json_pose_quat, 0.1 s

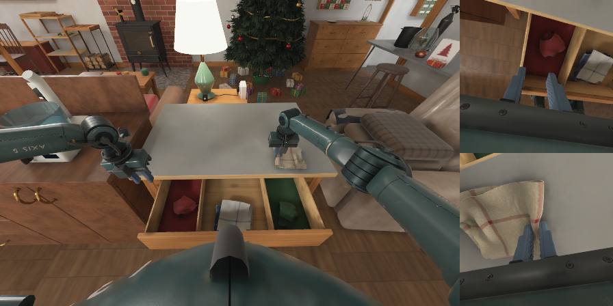R 644 -218 781, 14 -3 -99, 4 100 -3, 11. L 439 280 871, 9 -10 -99, 1 -100 10, 34. Base. Head 0 45. Camera 111 0 1320, 71 0 -71, 0 -100 0
{"right": {"position": [0.644, -0.218, 0.781], "rotation": [0.073, 0.019, 0.997, -0.015], "gripper": 0.011}, "left": {"position": [0.439, 0.280, 0.871], "rotation": [0.049, 0.998, 0.008, 0.044], "gripper": 0.034}, "base": [0.000, 0.000, 0.000], "head": [-0.001, 0.786]}

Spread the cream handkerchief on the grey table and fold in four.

{"right": {"position": [0.644, -0.220, 0.795], "gripper": 0.006}}
